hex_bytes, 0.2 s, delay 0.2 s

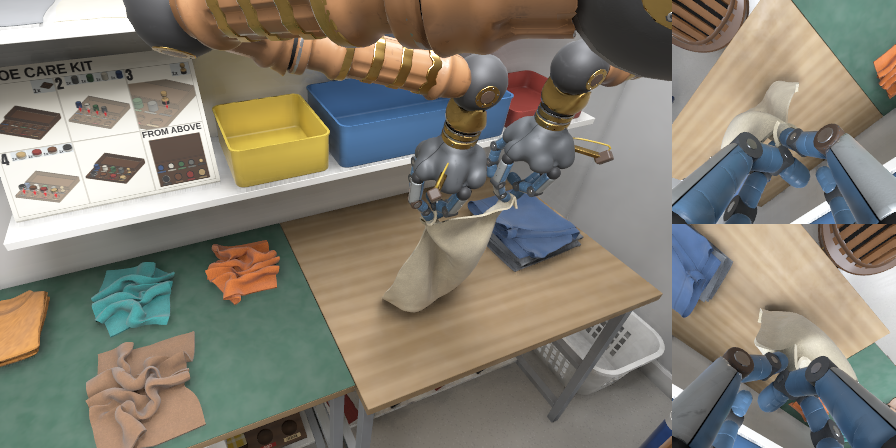R 369 517 729, -6 98 16, -94 0 -34, 2, tips 0 -7 176, -21 0 142, -1 14 177, -72 0 179. L 192 518 666, -6 98 16, -94 -1 -34, 1, tips 0 7 177, -21 0 142, 0 -14 177, -72 0 179. Base. Camera 920, 0 64 77, 100 -1 0

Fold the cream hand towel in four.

7D5802719800800800FFF8008008008008008008008008008008008007D880871E800800800FFF800800800800800800800800800800800800800800800
